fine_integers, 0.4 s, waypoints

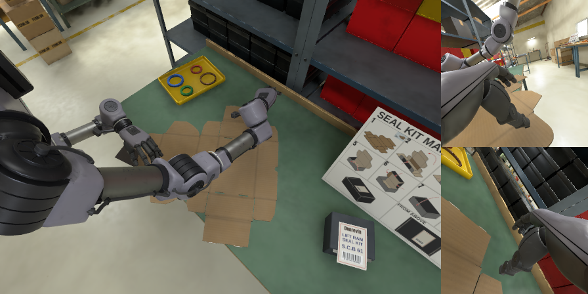R 704 -135 69, 41 -6 -91, 78 55 31, 83, tips 15 -2 124, 25 95 126, 5 97 125, -15 96 122, -38 95 107. L 206 6 75, -26 -56 -79, -29 82 -49, 83, tips 15 2 125, 25 -95 126, 5 -96 125, -15 -96 122, -38 -95 107. Base. Camera 152 -513 841, 33 41 -85, 72 -69 -6
70386,-13469,6932,13159,23959,2074,8284,1521,-208,12435,2489,9500,12569,500,9653,12526,-1519,9612,12175,-3817,9496,10677,20642,607,7469,2881,-26712,7955,8307,1526,235,12451,2490,-9500,12568,500,-9645,12525,-1520,-9618,12170,-3817,-9496,10677,0,0,0

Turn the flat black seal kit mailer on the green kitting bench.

70429,-13416,6201,13150,23951,2071,6321,1524,885,12431,2431,8482,12571,500,8472,12528,-1457,8422,12174,-3637,8729,10927,19263,-954,6746,2883,-26713,7963,5638,1530,-2312,12357,2331,-7984,12570,500,-8463,12526,-1457,-8429,12169,-3637,-8429,10927,2,2,0
